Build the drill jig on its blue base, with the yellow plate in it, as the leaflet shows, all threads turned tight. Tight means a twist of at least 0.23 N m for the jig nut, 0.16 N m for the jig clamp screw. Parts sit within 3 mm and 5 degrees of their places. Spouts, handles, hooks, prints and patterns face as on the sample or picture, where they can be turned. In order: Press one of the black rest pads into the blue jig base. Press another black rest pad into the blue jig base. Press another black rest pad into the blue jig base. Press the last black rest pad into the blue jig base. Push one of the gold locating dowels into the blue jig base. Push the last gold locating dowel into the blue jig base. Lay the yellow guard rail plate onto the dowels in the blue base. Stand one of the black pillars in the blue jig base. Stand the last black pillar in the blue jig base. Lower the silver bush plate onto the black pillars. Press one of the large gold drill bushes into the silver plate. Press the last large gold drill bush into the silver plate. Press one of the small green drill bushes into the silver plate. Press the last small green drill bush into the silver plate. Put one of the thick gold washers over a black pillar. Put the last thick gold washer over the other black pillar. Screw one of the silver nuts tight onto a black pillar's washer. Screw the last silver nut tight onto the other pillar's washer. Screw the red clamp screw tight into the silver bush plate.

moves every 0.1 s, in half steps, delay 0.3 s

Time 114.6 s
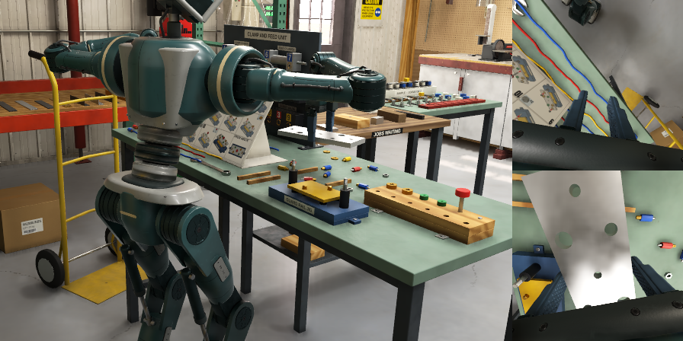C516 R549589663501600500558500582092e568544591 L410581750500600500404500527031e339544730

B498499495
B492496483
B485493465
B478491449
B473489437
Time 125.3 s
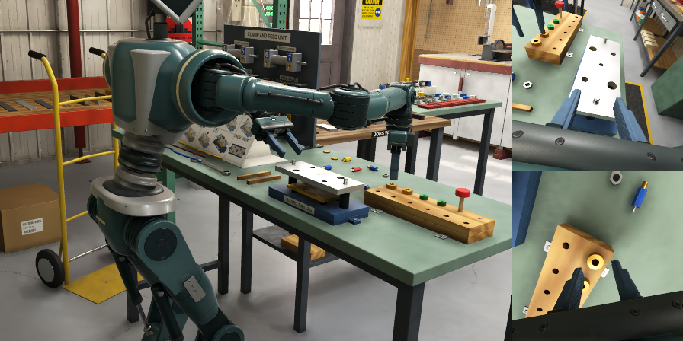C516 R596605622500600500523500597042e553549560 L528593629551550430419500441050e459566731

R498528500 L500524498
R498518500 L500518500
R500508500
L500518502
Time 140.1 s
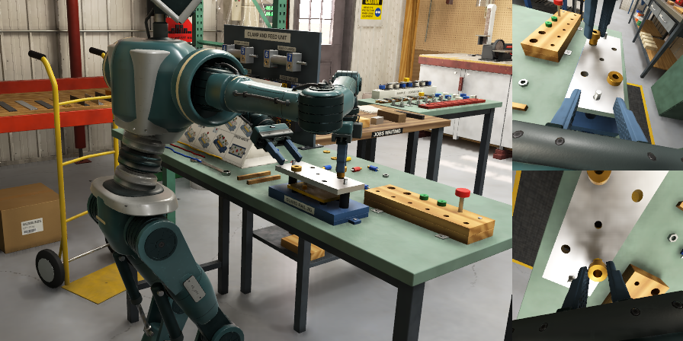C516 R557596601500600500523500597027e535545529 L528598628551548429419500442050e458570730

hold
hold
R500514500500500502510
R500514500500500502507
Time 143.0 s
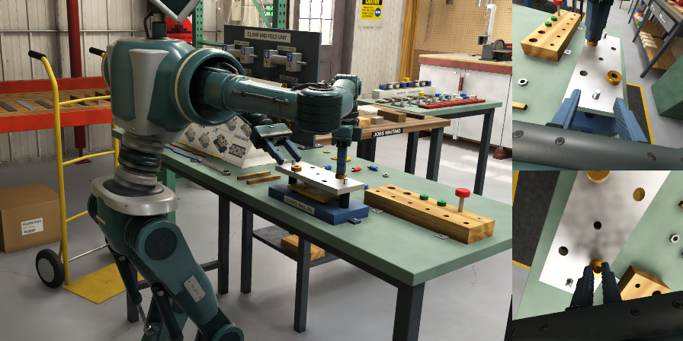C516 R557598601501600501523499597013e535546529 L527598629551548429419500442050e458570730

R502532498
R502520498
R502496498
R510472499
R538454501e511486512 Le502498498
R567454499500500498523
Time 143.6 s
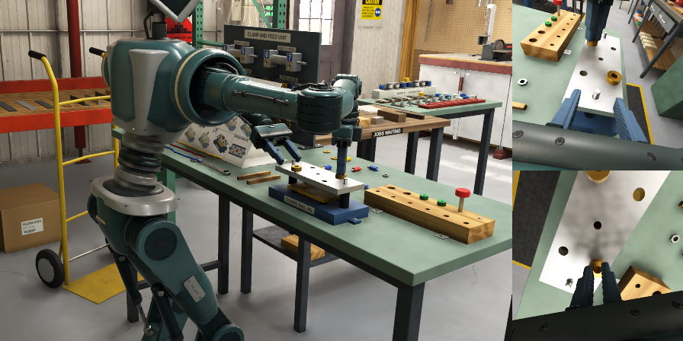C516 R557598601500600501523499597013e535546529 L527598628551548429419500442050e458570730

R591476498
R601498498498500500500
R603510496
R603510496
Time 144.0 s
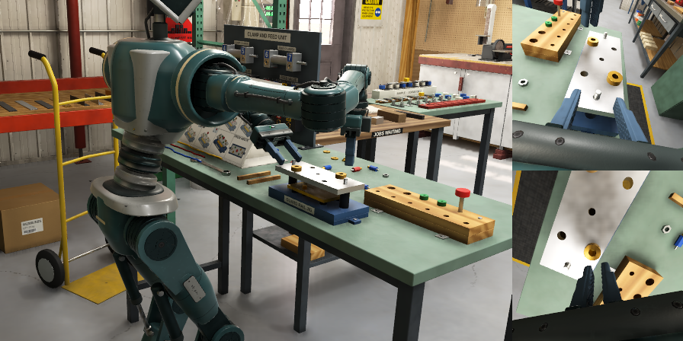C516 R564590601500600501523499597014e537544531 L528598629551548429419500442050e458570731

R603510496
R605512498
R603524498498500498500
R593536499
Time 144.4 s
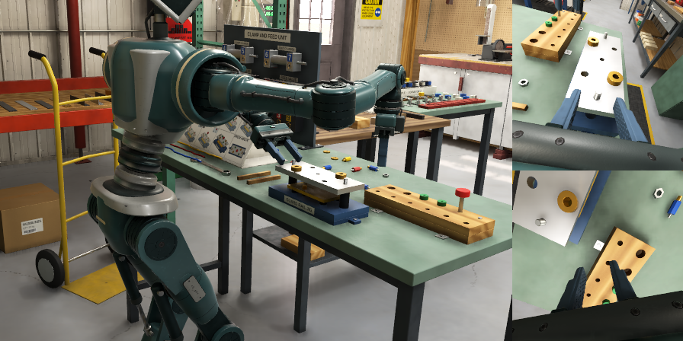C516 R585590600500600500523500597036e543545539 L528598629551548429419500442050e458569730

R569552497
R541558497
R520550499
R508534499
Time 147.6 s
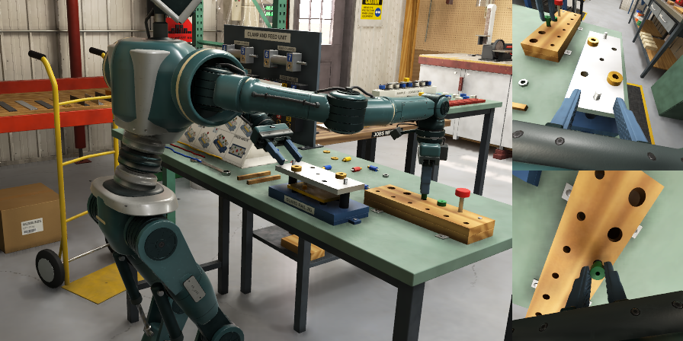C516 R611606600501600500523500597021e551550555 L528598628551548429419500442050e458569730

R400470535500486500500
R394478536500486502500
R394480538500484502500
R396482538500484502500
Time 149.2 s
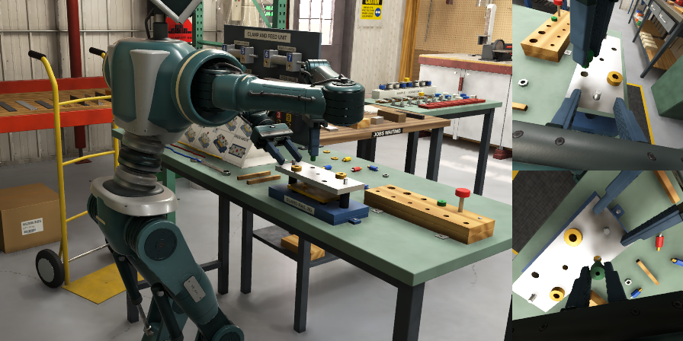C516 R541592623501600499489501599021e548545549 L528598628551548429419500442050e458570730

hold
R502506498502500500500
R503514496
R502518498502500502500
R502518500
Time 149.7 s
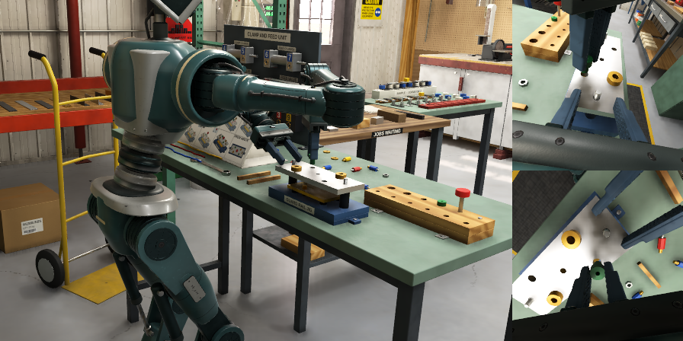C516 R541594623501600499489501599021e548546549 L528598628551548429419500442050e458569730

R502516500
R500516500
hold
hold
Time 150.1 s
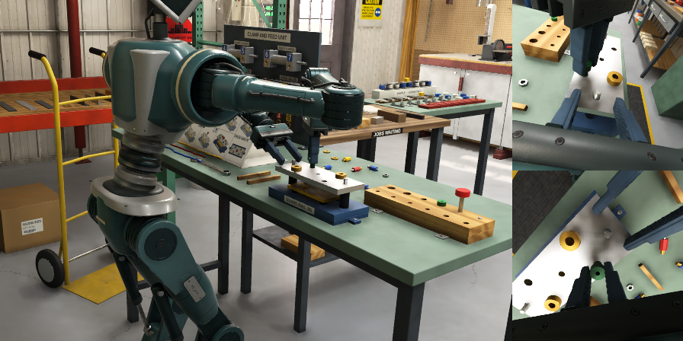C516 R541597623500600501489499599021e548547548 L528598628551548429419500442050e458569730

hold
R500514500500498500510
R500514500500498500507
R502512500500500502500
hold
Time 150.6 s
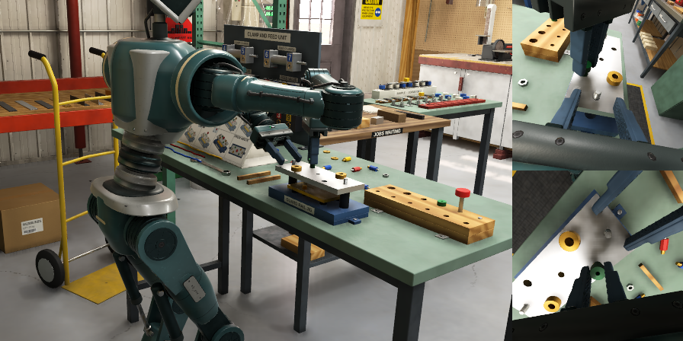C516 R541597623500600501489499599021e548547548 L528598628551548429419500442050e458569730

R500494500500500500500
R500484500
R502478500
R504476501
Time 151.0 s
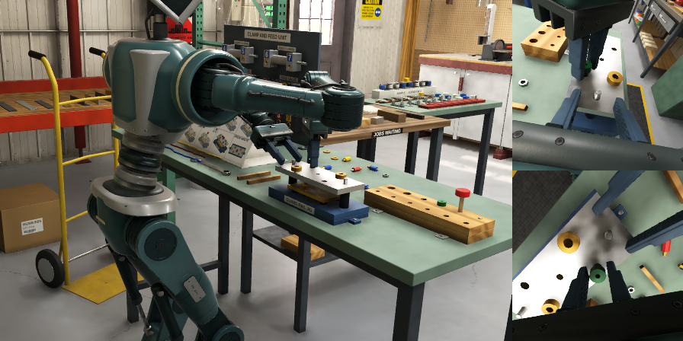C516 R541599623500600501488499599028e548547547 L528598628551548429419500442050e458570731

R504482501
hold
hold
R500502500500500502481
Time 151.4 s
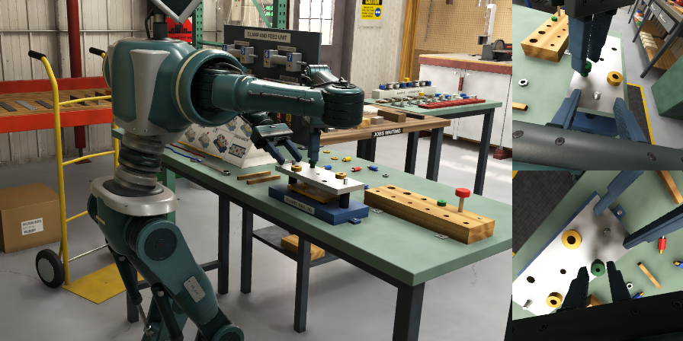C516 R541594623500600501488499599028e548546548 L528598628551548429419500442050e458569730

hold
hold
R502500498
hold
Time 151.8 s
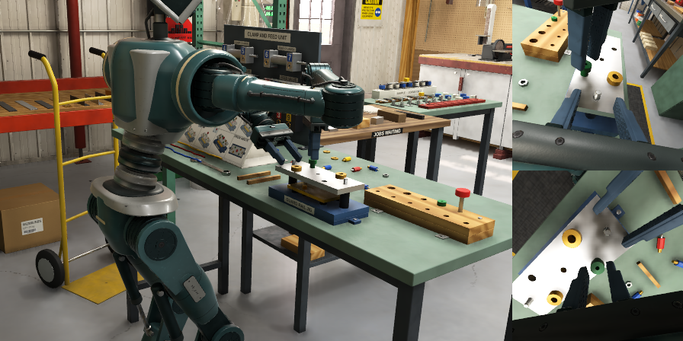C516 R541594623499600501488499599023e548546548 L528598628551548429419500442050e458569730

hold
R502502500
R502508500
R500514500
R500522500
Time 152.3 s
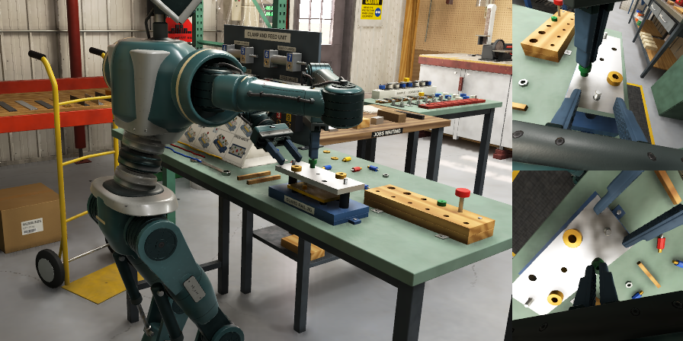C516 R541593622499600501488499599008e548546548 L528598628551548429419500442050e458569730

R500530500
R502542500
R502548500
R502550500
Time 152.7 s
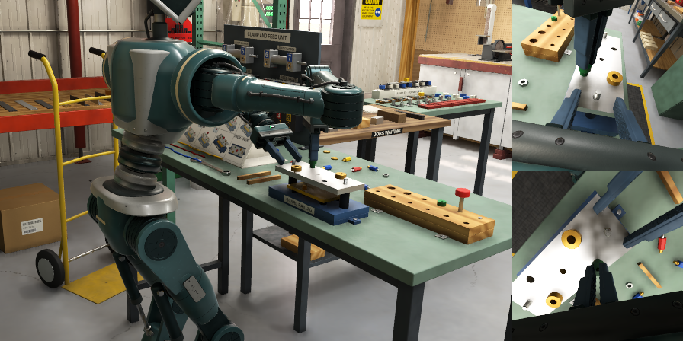C516 R541595623500600501488499599008e548546547 L527598628551548429419500442050e458569730

R502546500
hold
hold
hold
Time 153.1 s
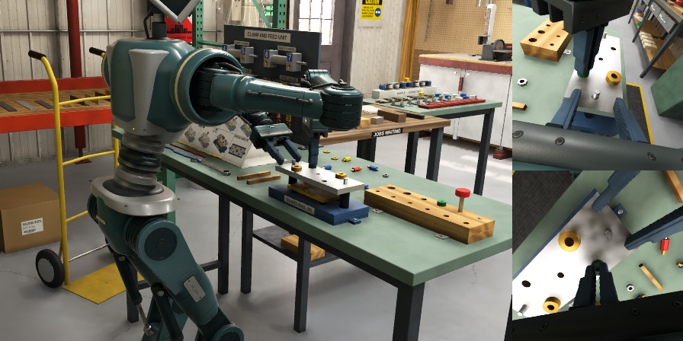C516 R541598623500600501488499599008e548547547 L527598628551548429419500442050e458569730

R500530500
R502516500 L505518505
R502488500
R508456497500502500500
R534432486500508498500
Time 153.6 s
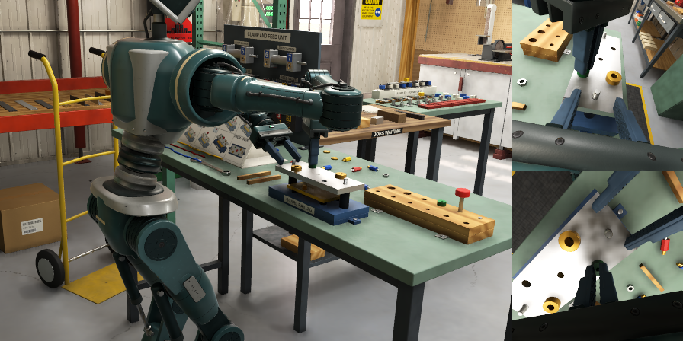C516 R541598623500600501488499599008e548547547 L527598628551548429419500442050e458570730

R562436474500512500529
R586464463500516500500
R599494457500518500500
R605512452498520500500
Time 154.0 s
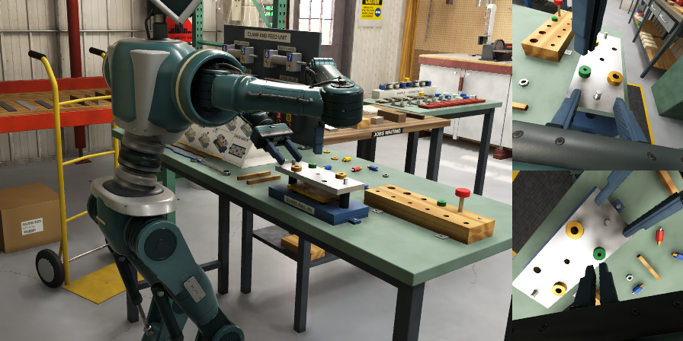C516 R545588621500600500492500600008e547545547 L528598629551548429419500442050e458570731

R605516452498520500500e492500485
R605518454498520500500e497498492
R605520454498520498500e500500498
R603520454498520498500e505502507
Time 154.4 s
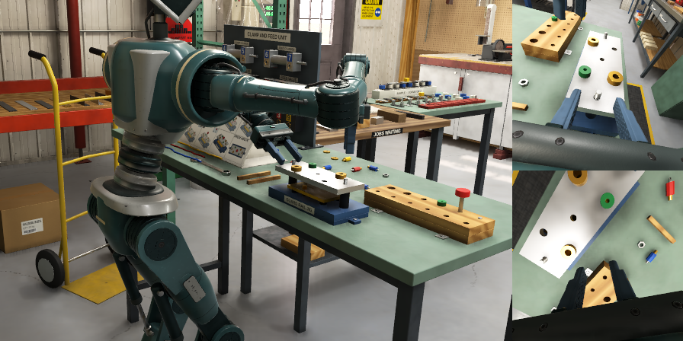C516 R566586612500600500505500600037e544545541 L528598629551548429419500442050e458569731

R603520455498520498500
R605520456500520498500
R605520456498520498500
R605522456498520498500
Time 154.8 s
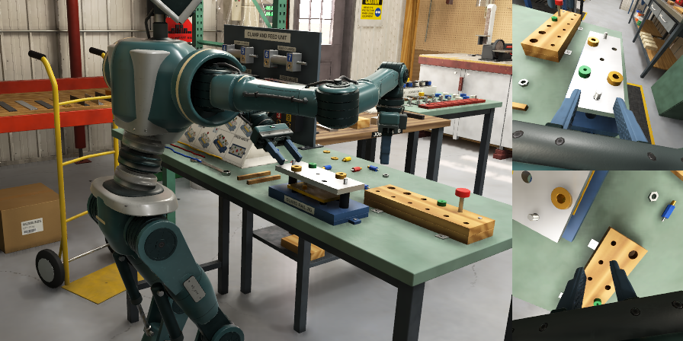C516 R587590602500600500519500598037e544545541 L528598629551548429419500442050e458569731

R601526457498518498500
R582542465498514498500
R558554474498510498500
R532550486500506498500
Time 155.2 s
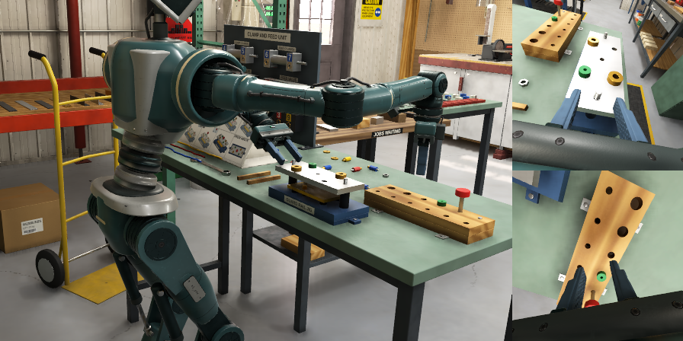C516 R609594593500600500533500594037e548545548 L528598629551548429419500442050e458569731

R514536498
R504518503
R502508502
hold
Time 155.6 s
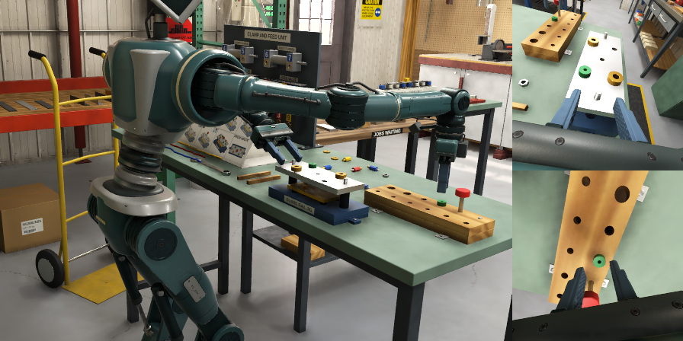C516 R619603589500600500540500592037e551548556 L528598629551548429419500442050e458569731

hold
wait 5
R502510500
R502520500
R502532500
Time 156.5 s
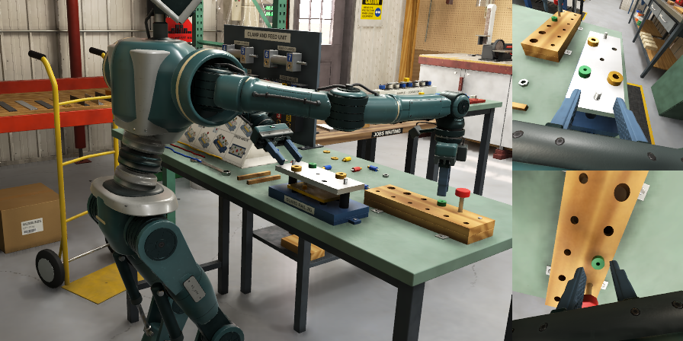C516 R619604589501600500540500592037e551549556 L528598629551548429419500442050e458569731

R504534501
R502530500
R502518500
hold
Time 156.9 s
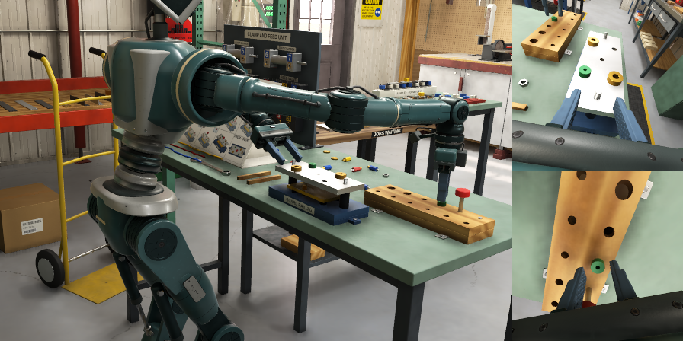C516 R619609589501600500540500592037e551550556 L528598629551548429419500442050e458569731

R502504500
R502502500498500500464
hold
hold
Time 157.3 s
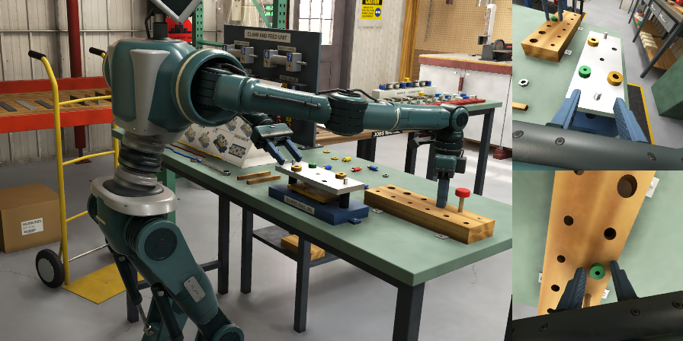C516 R619612589501600500540500592037e551552557 L528598629551548429419500442050e458569731

hold
R500502500
hold
hold
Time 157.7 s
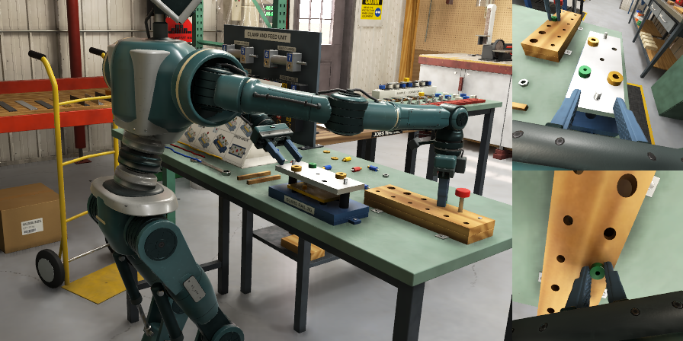C516 R620612589501600499540501592020e552552557 L528598629551548429419500442050e458569731

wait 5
R500490498
R500478498
R500462500
R494452503
R469444504
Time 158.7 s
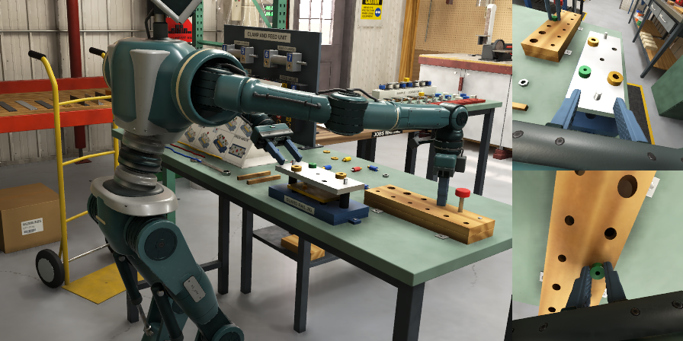C516 R619611589501600499540501592020e551552557 L528598629551548429419500442050e458569731

R441444504
R415456505502500502500
R398470506
R390478507
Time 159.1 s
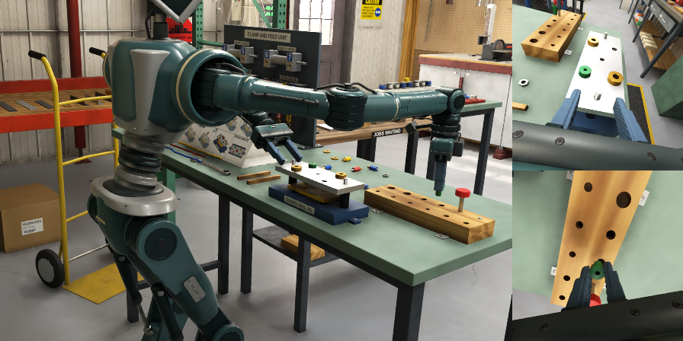C516 R615600589501600499539501592020e550548553 L528598629551548429419500442050e458569731

R388480507
R386480507
R390480507
R388478507502500500500
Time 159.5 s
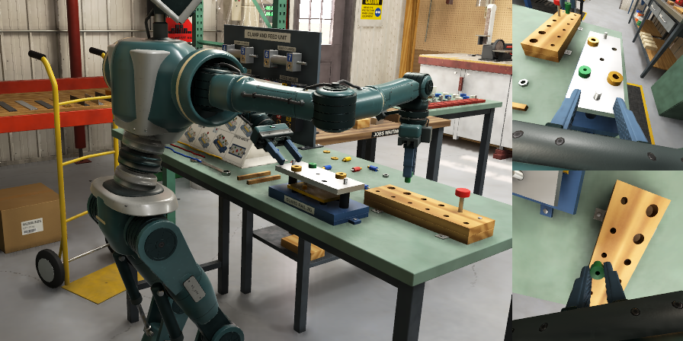C516 R594593590501600499539500592020e542546538 L528598629551548429419500442050e458569731

R388478507
R386480507
R392486507
R408508508
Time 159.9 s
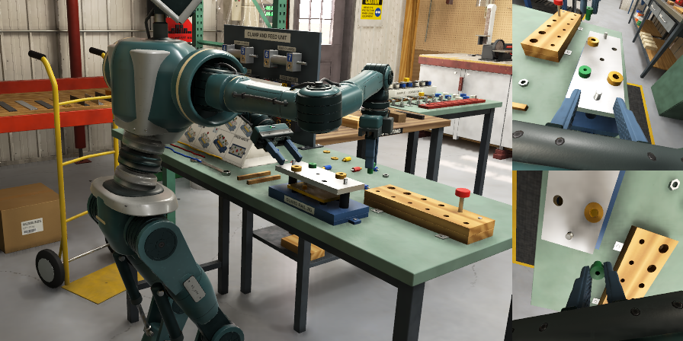C516 R570589591502600499539500592020e534544528 L528598629551548429419500442050e458569731

R429528504
R459538503
R486532500
R498518500
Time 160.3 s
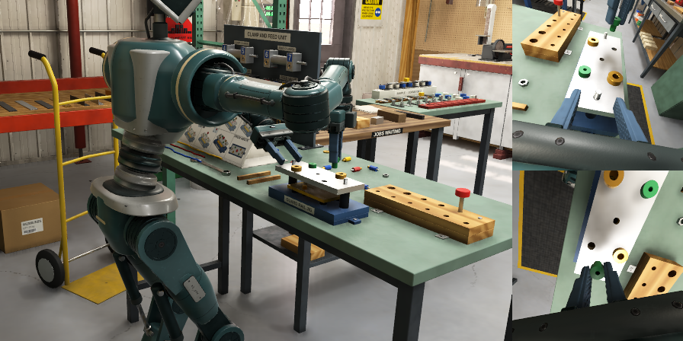C516 R549588592502600499539500592020e527543522 L528598629551548429419500442050e458569731

hold
hold
hold
hold
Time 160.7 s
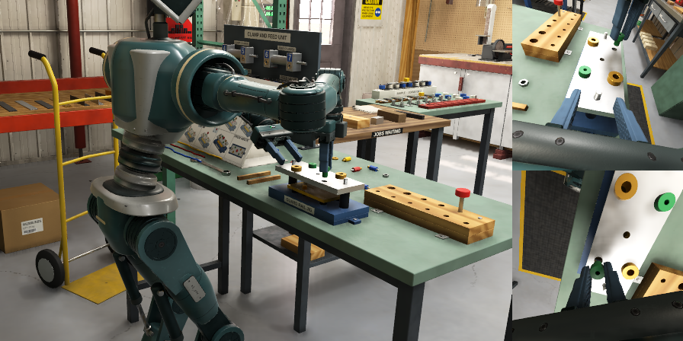C516 R546594592501600499539500592020e525543520 L528598629551548429419500442050e458569731

hold
R504500503
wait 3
R500504500502500502500
R500508500
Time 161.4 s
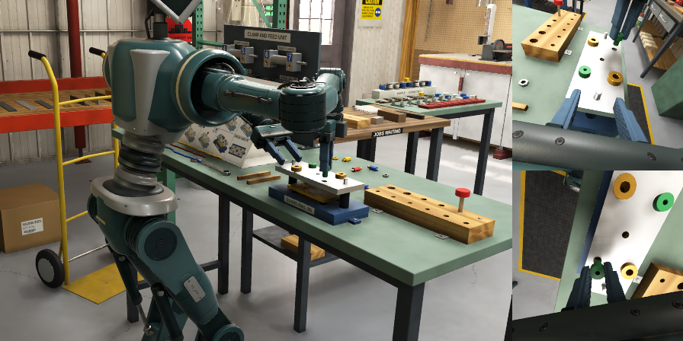C516 R546593592501600499539500592020e525543520 L528598629551548429419500442050e458569731

R500512500502500502500
R500514500
R502516500
R502516500
R500514500
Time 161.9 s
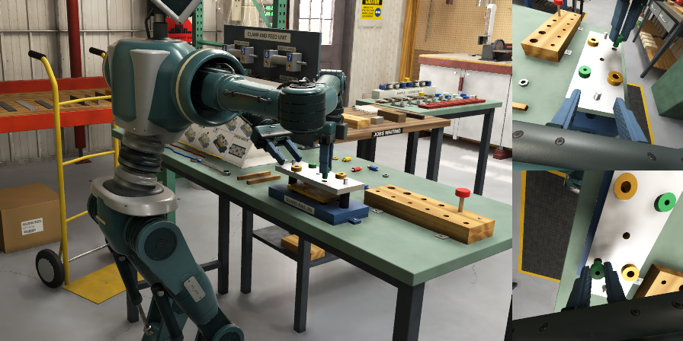C516 R546595592500600500539500592020e525543520 L528598629551548429419500442050e458569731

R500516500
hold
hold
hold
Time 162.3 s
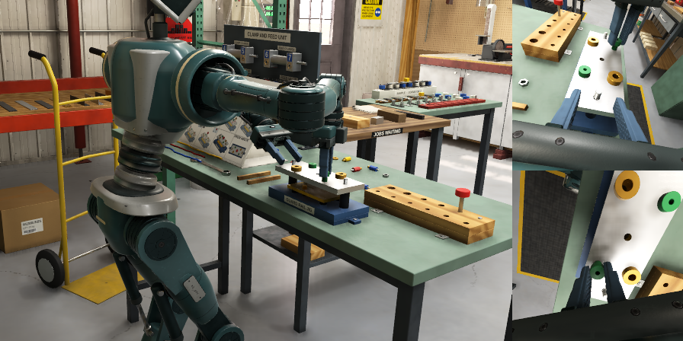C516 R546597592500600501539499592020e525543520 L528598629551548429419500442050e458569731

R502512500500500502510
R502512500500500502509
hold
R500500500
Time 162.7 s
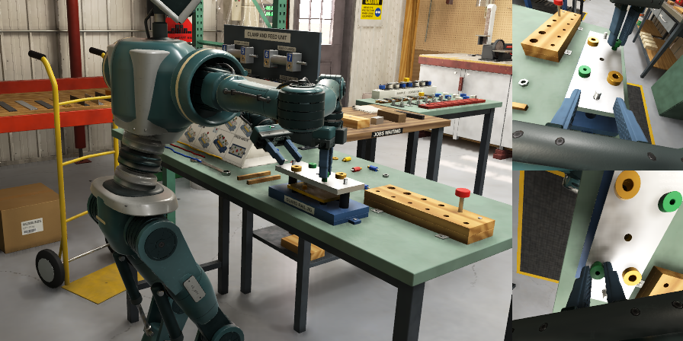C516 R546597592500600501539499592020e525543520 L528598629551548429419501442050e458569731

R500494500
R500486500
R502478500
R502476500
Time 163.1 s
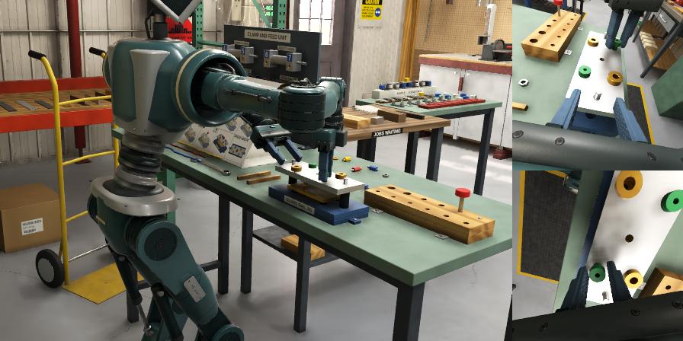C516 R546599592499600501539500592029e525543520 L528598629551548429419500442050e458569731

R502482500
hold
hold
R500502500500500500480
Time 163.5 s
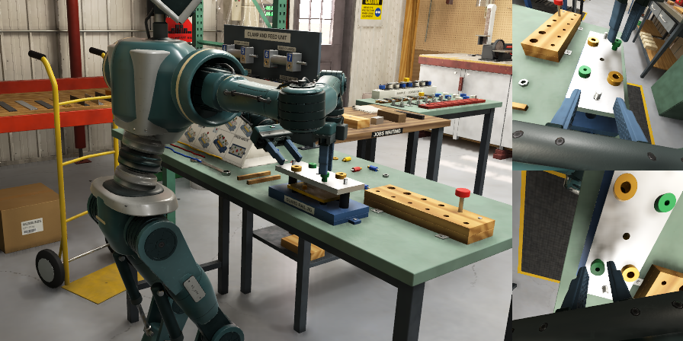C516 R546594592499600501539500592029e525543520 L528598629551548429419500442050e458569731

hold
hold
hold
hold
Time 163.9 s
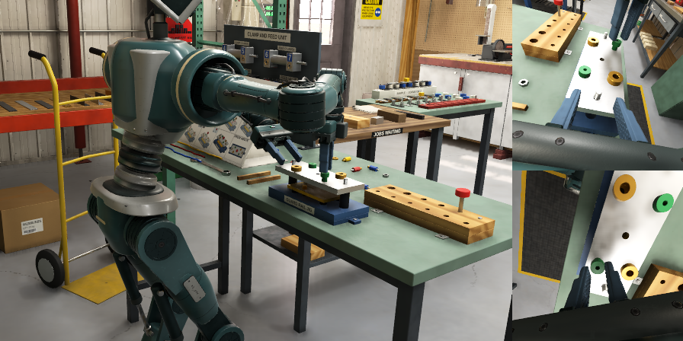C516 R546594592500600501539500592018e525543520 L528598629551548429419500442050e458569731

R502506500
R502514500
R502522500
R500530500
R500542500
